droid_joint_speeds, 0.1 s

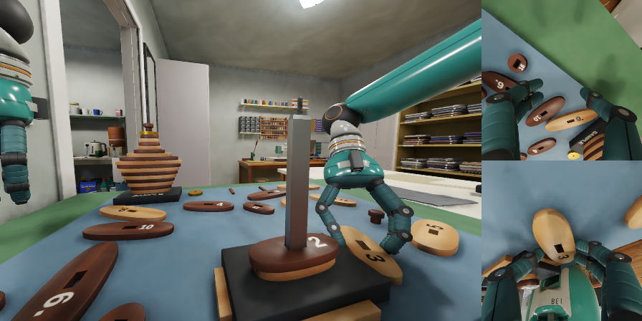R joints 115 60 -108 88 134 -83 150, 430 -191 892, -51 11 -85, -34 -94 9, 46, tips 0 -36 145, 12 28 146, -12 26 145. L joints 81 92 -49 117 -79 94 98, 419 329 975, 0 0 -100, 65 76 0, 57, tips 0 37 146, 12 -36 147, -12 -36 147. Torso joints 433. Base. Head 0 5. Camera 195 1 1035, 100 0 -9, 0 -100 0

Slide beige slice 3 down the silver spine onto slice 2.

[0.01, 0.02, 0.00, 0.01, 0.00, -0.02, 0.00, 0.76, 0.000, 0.000, 0.000, 0.000, -0.013, 0.001, 0.000, 0.000, 0.000, 0.00, 0.00, 0.00, 0.00, 0.00, 0.00, 0.00, 0.55, 0.000, 0.000, 0.000, 0.000, 0.000, 0.000, 0.000, 0.000, 0.000, 0.000, 0.000, 0.000, 0.00, 0.00, 0.00]
